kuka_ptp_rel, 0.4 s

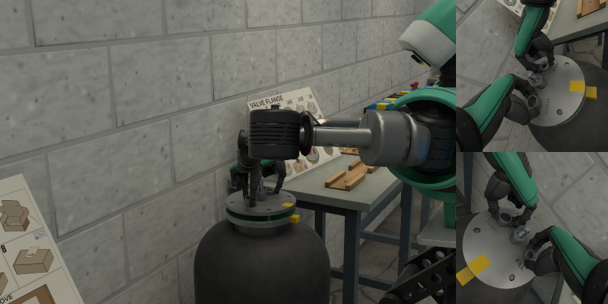R joints 70 39 -71 107 -136 69 -136, 537 -50 57, 3 -1 -100, 93 38 3, 21, tips 14 28 124, 23 64 125, 4 65 125, -10 43 56, -22 42 51. L joints 105 42 -111 101 84 -37 13, 537 57 60, 3 -1 -100, -65 76 -2, 22, tips 14 -28 124, 24 -66 125, 5 -65 125, -10 -43 56, -22 -42 51. Torso joints 255. Base. Camera -185 1253 567, 53 -81 -26, -84 -55 -3

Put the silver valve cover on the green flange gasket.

R: PTP_REL {A1 -1.00, A2 -0.05, A3 -0.69, A4 -0.41, A5 -1.22, A6 -1.15, A7 0.34}
R: GRIP(6.0)
L: PTP_REL {A1 -1.26, A2 -0.24, A3 -0.37, A4 -0.44, A5 -1.32, A6 1.01, A7 0.39}
L: GRIP(7.8)
